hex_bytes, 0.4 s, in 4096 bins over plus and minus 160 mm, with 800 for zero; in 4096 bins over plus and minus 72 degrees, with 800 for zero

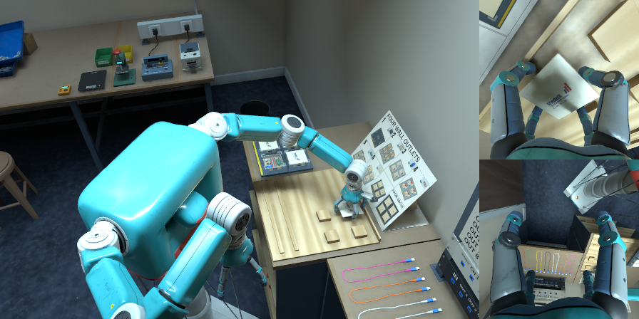R -64 856 517, 0 100 0, 47 0 88, 126, tips 0 -73 123, 72 0 123, 0 72 123, -72 0 123. L 361 1309 1055, 0 100 0, 16 0 -99, 82, tips 0 46 122, 53 0 123, 0 -49 123, -53 0 123. Base. Camera 2170, -5 69 72, 100 7 0

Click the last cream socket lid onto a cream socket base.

8008008008008008000008008008008008008008008008008008008008017FC888800800800778800800800800800800800800800800800800800800800
